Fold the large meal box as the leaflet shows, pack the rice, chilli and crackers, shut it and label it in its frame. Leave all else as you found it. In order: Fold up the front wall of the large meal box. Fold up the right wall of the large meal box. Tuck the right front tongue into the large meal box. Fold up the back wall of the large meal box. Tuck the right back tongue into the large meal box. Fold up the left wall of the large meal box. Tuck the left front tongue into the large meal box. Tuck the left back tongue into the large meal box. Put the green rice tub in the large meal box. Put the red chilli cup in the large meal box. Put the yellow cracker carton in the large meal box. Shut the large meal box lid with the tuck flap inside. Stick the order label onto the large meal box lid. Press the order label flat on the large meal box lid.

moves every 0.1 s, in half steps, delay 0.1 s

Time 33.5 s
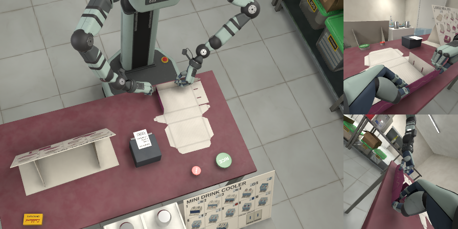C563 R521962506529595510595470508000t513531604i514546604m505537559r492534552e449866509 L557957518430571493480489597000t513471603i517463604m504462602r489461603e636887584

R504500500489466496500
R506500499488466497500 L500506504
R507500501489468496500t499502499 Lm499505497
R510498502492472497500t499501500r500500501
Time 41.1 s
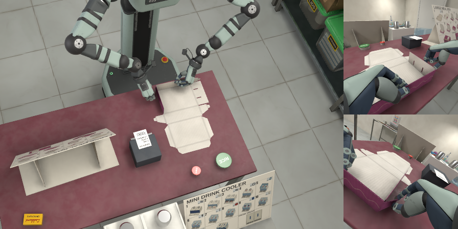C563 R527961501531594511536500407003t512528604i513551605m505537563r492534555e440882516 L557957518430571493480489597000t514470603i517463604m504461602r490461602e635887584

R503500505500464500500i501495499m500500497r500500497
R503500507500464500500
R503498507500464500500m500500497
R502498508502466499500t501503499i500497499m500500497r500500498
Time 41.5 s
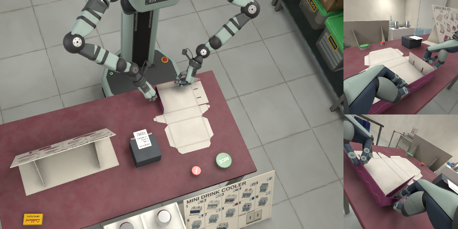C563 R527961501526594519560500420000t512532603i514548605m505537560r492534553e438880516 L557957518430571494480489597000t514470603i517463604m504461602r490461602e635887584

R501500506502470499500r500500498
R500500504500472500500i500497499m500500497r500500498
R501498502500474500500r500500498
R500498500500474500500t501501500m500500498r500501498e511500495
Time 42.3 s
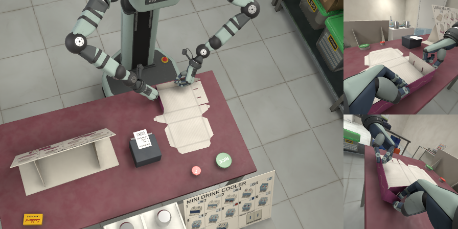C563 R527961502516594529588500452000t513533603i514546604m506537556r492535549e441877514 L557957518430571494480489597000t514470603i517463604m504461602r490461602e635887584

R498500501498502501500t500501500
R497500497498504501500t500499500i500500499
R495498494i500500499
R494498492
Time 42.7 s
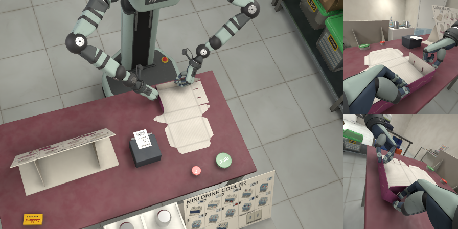C563 R527961502516594529588500453000t513533603i514546604m506537555r492535549e441876514 L557957518430571493480489597000t514470603i517462604m504461602r490461602e635887584

R492498488500496500500
R489498485500492500500t500501499
R484498490i500500501
R478500499m500500501r500500501
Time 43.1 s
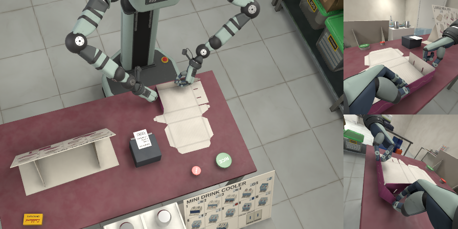C563 R525961499515594530589500455000t513532603i514546603m506537555r492535549e441876514 L557957518430571493480489597000t514470603i517463604m504461602r490461602e635887584

R473500508500502500500t500498501i500502501m500500502r500499503 Lt503468482i497521486m500506497
R472500515500506500500t500497502i500503501r500499504
R471500518500508500500t499496502i499503501m500500502r500499504
R473500519500506500500t500498501m500500502r500500504
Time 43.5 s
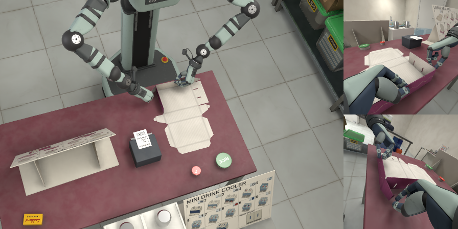C563 R520961500515594529589500454000t513531604i514548605m506537557r492534552e437875516 L557957518430571494480489597000t514470603i517463604m506461603r490461602e635887584

R484498523500506500500t500499500i499501500
R493498528500508500500t500499500i500501500m500500502
R499500531500508500500
R502500532500506500500m500500502
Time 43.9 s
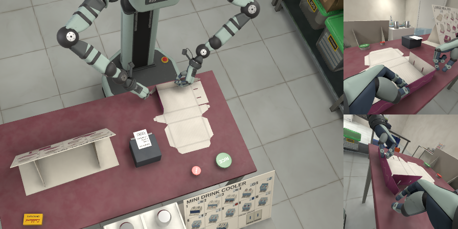C563 R516961505517594528586500449002t513529604i513550605m506537559r492534555e432875519 L557957518430571493480489597000t514470603i517463604m506461603r490461602e635887584

R501500522
Rm500500502
hold
hold
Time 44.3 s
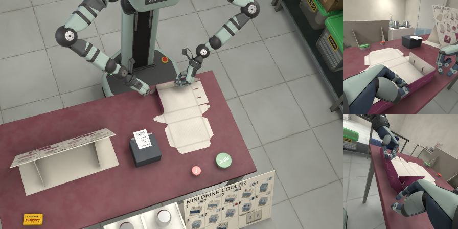C563 R516961509518594528585500447003t513528605i513550605m506537561r492534555e431875520 L557957518430571493480489597000t514470603i517463604m506461603r490461602e635887584

R512500503505504497500m500500501 L501506506499500498500
R524500504511508495500 L501506506496500495500
R526500495514516492500 L501506506497500497500
R522500486513524490500e503522503
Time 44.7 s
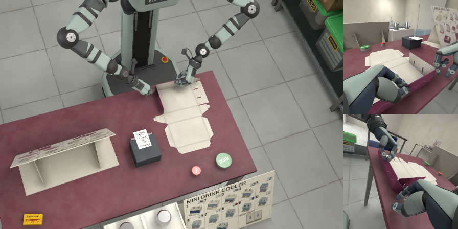C563 R519961509521592532582501443003t513528605i513550605m506537562r492534555e432876519 L557957518431572492479492597000t514470603i517463604m506461603r490461602e635887584

R516500486513530490500e499524507
R512500488512530488500e498516505 Li497521487m498507496
R514500492511530486500e498516505
R514500496511530486500 L502506504
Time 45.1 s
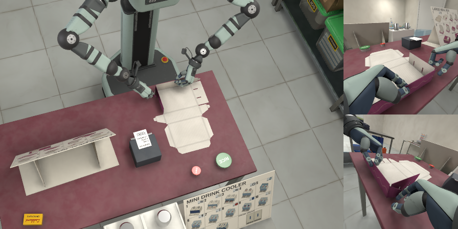C563 R523961506536587534568501427003t513528605i513550605m506537562r492534555e432880520 L557957519431572491479492598000t514470603i517462604m506461603r490461602e636887584

R514500498510526489500
R514500498508522490500
R515500500505518491500
R514500502504512494500
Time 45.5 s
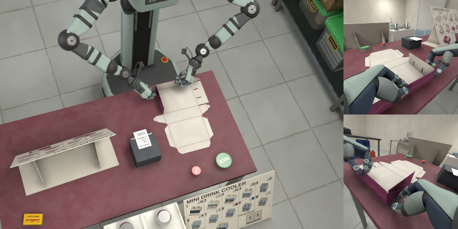C563 R527961505550581532553501416002t513528605i513550605m506537562r492534555e432883521 L557957518431572492480492598000t514470603i517462604m505461603r490461602e636887584

R511500504503506497500
R501500502
R487498501496494502500i499502501
R472498502494486507500
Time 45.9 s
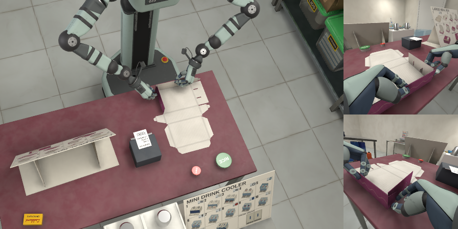C563 R528961505553579532550501414002t513528605i513550605m506537562r492534555e433885521 L557957518431572492480492598000t514470603i517462604m505461603r490461602e636887584

R463498506492478510500
R465498510491474513500i500499500 Lm499508495r500502500
R479498507493482510500
hold
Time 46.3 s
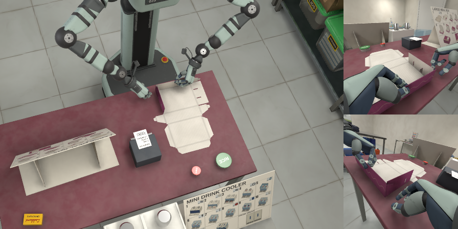C563 R520961506541585534563500422003t513528605i513551606m506537562r492534555e429880522 L557957518431572492480492598000t513470603i517462604m505462603r490461603e636887584

Lm500506496r501504498
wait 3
Lt501482493i498511494m500503498r500501499
Lt500501500i500501500m500501500r500500501
Li500499500m500499500r500499500
L500504504
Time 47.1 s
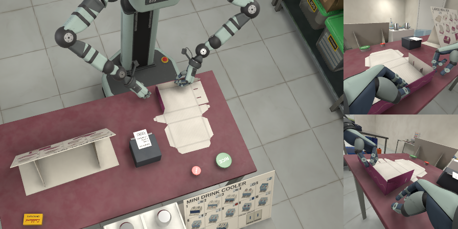C563 R520961507540585534564501423003t513528605i513550606m506537562r492534555e429880522 L557957518431572492480492598000t514472603i518462604m504461603r489461603e636887584

Lt499500500i500499501m500498500r500498500
Li500498501m500498500r500498500
Lt499503499i500493501m500494500r500495500
Lt499508500i500486501m500488502r500490500
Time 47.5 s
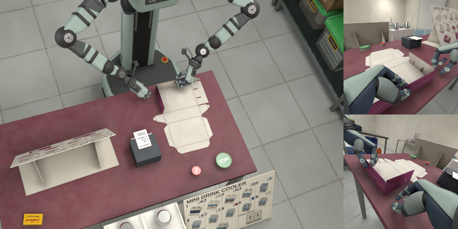C563 R520961507540585534564501423003t513528605i513550606m506537562r492534555e429880522 L557957519431572492480491597001t513474604i518460605m504459603r489459603e636887584

Lt499510500i500481499m500486502r500481501
Lt500507501i500489499m500488502r500486500
Lt500502501i500491500m500493501r500492499
Lt500499501m500496501r500498499
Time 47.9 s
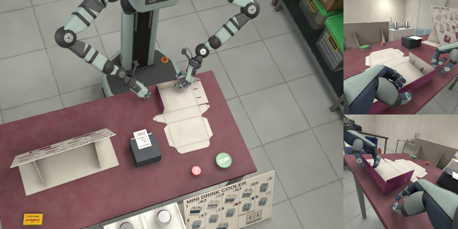C563 R520961507540585534564501423003t513528605i513550606m506537562r492534555e429880522 L557957519431572492480491597025t513482604i518445605m504445605r489443603e636887584

R499476503501506497500t500498500i500503500 Lt500497500
R499434503502516495500t500494500i500506500 Lt500497500i500499500
R499410503503524492500t500493500i500507500
R501410506503526492500 L502496504
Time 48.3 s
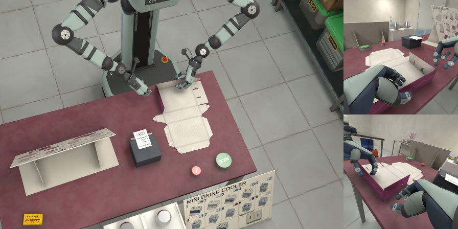C563 R520952506545584531558500418007t512525605i513554606m506537562r492534555e426877524 L557957519431572492480491597025t513480604i518442606m504442605r489442602e636887584

R517444514503526492500 L502484504
R541498523503526492500e523530487 L501464502
R563528533505526491500e548554471 L505456496503498501500t500503500i500496500m500496500r500496500
R578524537505528491500e567562465 L513460490505492502500t500507500i500493500m500493500r500493500
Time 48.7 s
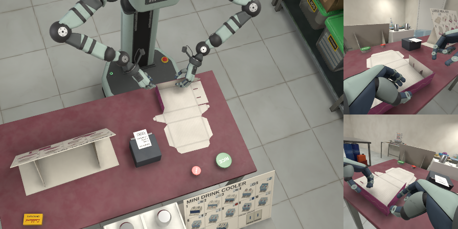C563 R527945510556580523540499408013t512521605i513557606m506537562r492534555e424876526 L557952519431572492479491597024t513479604i518442605m504442605r489442602e636885585

R589510541503528492500e583566464 L522472481511484504500t500510500i500490500m500490500r500490500
R594502542503526492500e594570470 L531486472516476506500t500510500i500491500m500491500r500491500
R573502535504520494500 L537496465520472506500
R534500517501512497500 L538500463521470508500
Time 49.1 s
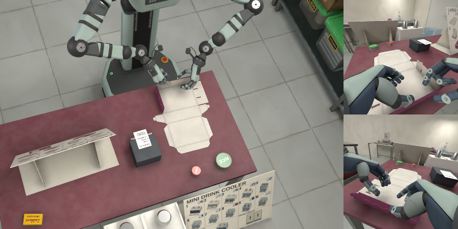C563 R546947517564576514522500402013t512521605i513557606m506537562r492534555e441890518 L563947513430570489466481592044t513489604i518432605m504432605r489432602e638880584

L536500464521470508500
L536498464520472506500e491490480
L536498464520472506500e487492477
L538500463521470508500e486490474
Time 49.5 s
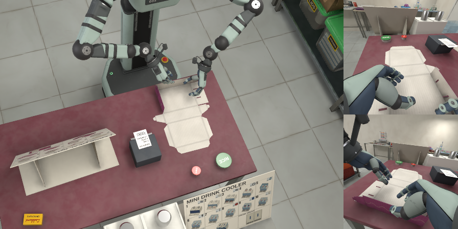C563 R548947518565575512518500402013t512521605i513557606m506537562r492534555e446893518 L571947505429569484449465578048t513491604i518430605m504430605r489430602e636877580

L538500463521470508500e482494471
L538500463522470505500
L538498463520470506500
L538498463520470506500
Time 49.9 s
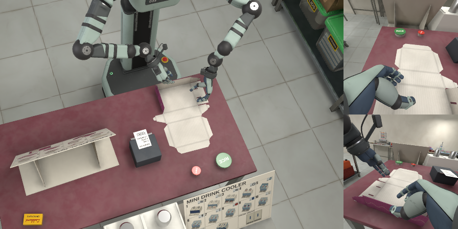C563 R548947518565575512519500402013t512521605i513557606m506537562r492534555e446893518 L579948496429568479435450558048t513491604i518430605m504430605r489430602e633875574

L538498463521470508500
L538498463521472508500
L539500465520472506500
L538498463520470506500
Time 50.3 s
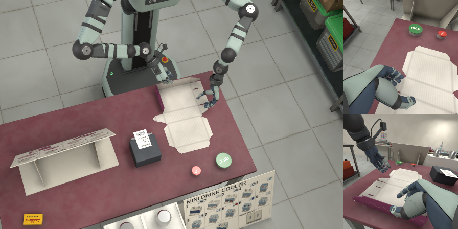C563 R548947518565575512519500402013t512521605i513557606m506537562r492534555e446893518 L588948488430567474429439534048t513491604i518430605m504430605r489430602e628873567

L538498463520470506500
L538498463520470506500
L535500466520472506500
L530500471518476505500
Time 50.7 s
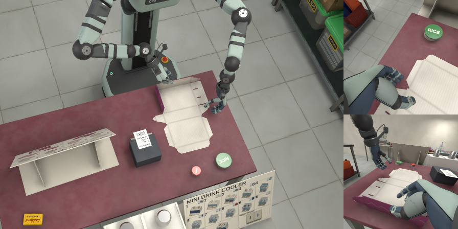C563 R548947518565575512518500402013t512521605i513557606m506537562r492534555e446893518 L596948479433568469428431507048t513491604i518430605m504430605r489430602e619871558

L529500476515480504500
L518496483510486502500
L508492494
hold
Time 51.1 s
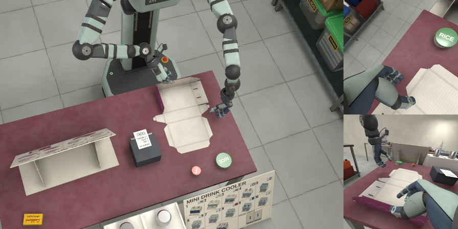C563 R548947518565575512519500402013t512521605i513557606m506537562r492534555e446893518 L601948474435569468430429491048t513491604i518430605m504430605r489430602e602872549

hold
hold
L500500504500498500500
R499504503t500503500i499497500 L498504505
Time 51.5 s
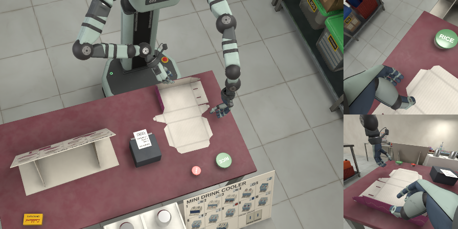C563 R548947518565575512519500402013t512521605i513557606m506537562r492534555e446893518 L602948474435569468430429491048t513491604i518430605m504430605r489430602e601872548

R498516501497498499500t500506499i500494498 L498520505
R496530502t500503500i500497500 L499532507
R496536502497500499500i500499500 L498522505
R496532502497500499500
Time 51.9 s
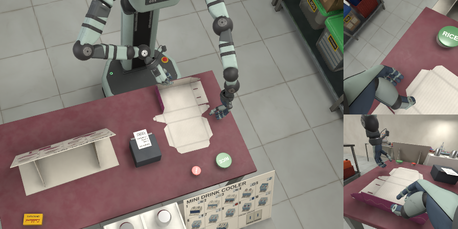C563 R548953518565575511519498402008t512525604i513554606m506537562r492534555e447896519 L601953474435569467430429490048t513491604i518430605m504430605r489430602e597875547

R497520503
Ri500498500
R498510501500500500500t500504500i500495500 L498500505
Rt500505500i501494500
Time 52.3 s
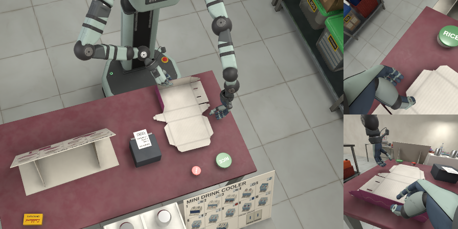C563 R548954518565575511520497402008t512524605i513553606m506537562r492534553e447897519 L602953474435569467430429491048t513491604i518430605m504430605r489430602e597875547

Rt500505500i501494500
Rt500505500i501493500
Rt500505500i501494500
Rt500501499
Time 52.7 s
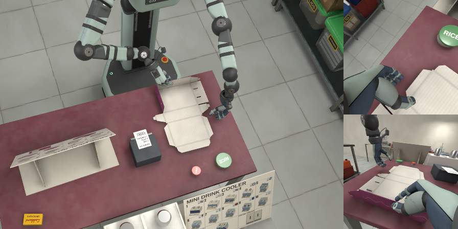C563 R548954518565575511519497402000t512529605i514546606m506537562r492534553e448897519 L601953474435569467430429491048t513491604i518430605m504430605r489430602e597876547

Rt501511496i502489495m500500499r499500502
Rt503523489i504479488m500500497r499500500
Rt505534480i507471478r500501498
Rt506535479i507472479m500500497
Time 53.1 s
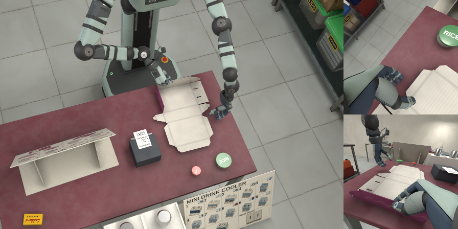C563 R548954518565575511520497402000t512532604i515540604m506537561r491534552e448897519 L602953474435569467430429491048t513491604i518430605m504430605r489430602e597876547

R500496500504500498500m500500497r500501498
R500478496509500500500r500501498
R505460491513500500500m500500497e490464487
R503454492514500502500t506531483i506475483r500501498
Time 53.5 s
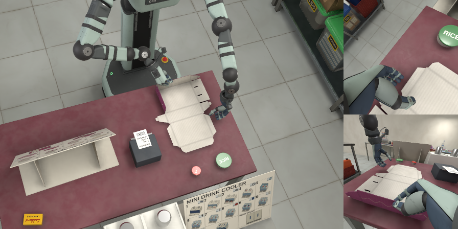C563 R548951517565575514520502402000t512533604i515539603m506537557r492535549e447895518 L601953474435569467430429491048t513491604i518430605m504430605r489430602e597876547

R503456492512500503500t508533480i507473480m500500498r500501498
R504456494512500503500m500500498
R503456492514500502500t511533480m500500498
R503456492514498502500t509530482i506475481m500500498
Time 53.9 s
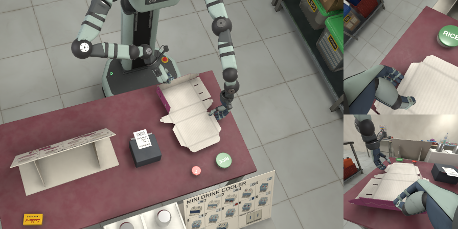C563 R549942515564574521519512403000t509544599i517528598m506537555r492537547e446886514 L602953474435569467430429491048t513491604i518430605m504430605r489430602e597875547

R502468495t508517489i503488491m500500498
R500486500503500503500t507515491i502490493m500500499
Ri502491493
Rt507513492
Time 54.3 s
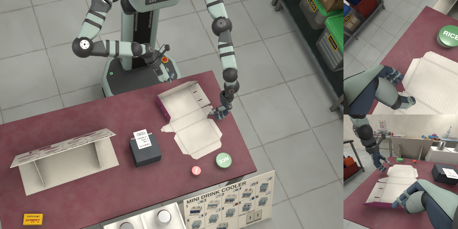C563 R549937514563574526519517403000t510551595i519520593m505539554r492537547e448879512 L602953473435569467430429491048t513491604i518430605m504430605r489430602e597875547

Rt506511493i501495495
Rt502480510i495523514m500497508r500497509
Rt500481509i496520513m500496507
Rt500480509i497523513m500498512
Rt502472507i497538509m499504523r500499515
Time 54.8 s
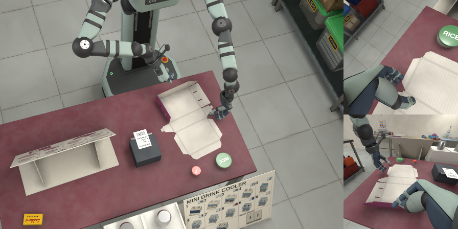C563 R549937514563574526519517403000t509543600i517529600m505537559r492534553e448879512 L602953473435569467430429491048t513491604i518430605m504430605r489430602e597875547

Rt502460505i499549506m498524538r499508534
Rt501462502i501549501m498543538r497540546
Rt502467497i504527497m498549524r497553535
Ri504517497m500535508r499545515
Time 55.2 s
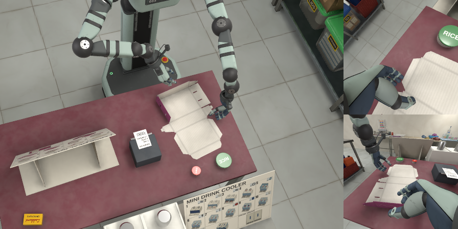C563 R549937514563574526519517403042t510509606i515573608m503554597r491540588e448879512 L602953474435569467430429491048t513491604i518430605m504430605r489430602e597875547

Ri502508498
Rt502496499m501506499r501511498
Ri499500500r500507499
R501500502499498498500t501506502i499498501m500498500r500499499
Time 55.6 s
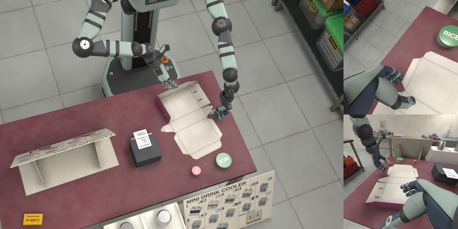C563 R549937514563574526519517403080t512489603i518588605m503589605r490587603e448879512 L602953473435569467430429491048t513491604i518430605m504430605r489430602e597875547

R499504498497494499500t501510501i500495501m500494500r500493500
R497508495495490498500t500511501i500491501m500490500r500489500
R499508494494488496500t500511500i500490500m500489500r500489500
R499508494494488496500t500510500i500489500m500489500r500488500
